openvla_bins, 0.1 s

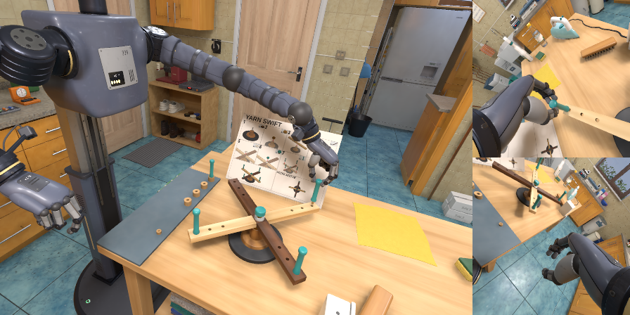R -374 144 545, -8 87 49, 100 9 -1, 29, tips 15 25 124, 23 68 126, 6 69 126, -10 41 66, -22 39 59. L 263 73 810, -8 87 49, -91 -26 31, 13, tips 15 -33 124, 24 -61 125, 6 -61 125, -10 -43 56, -22 -42 51. Base. Camera 648, 8 -86 -50

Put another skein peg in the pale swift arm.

128 128 128 128 128 128 77 128 128 128 128 128 128 128 128 128 128 128 128 128 128 128 128 130 129 128 128 128 0 128 128 128 128 128 128 128 128 128 128 128 128 128 128 128 128 128 128
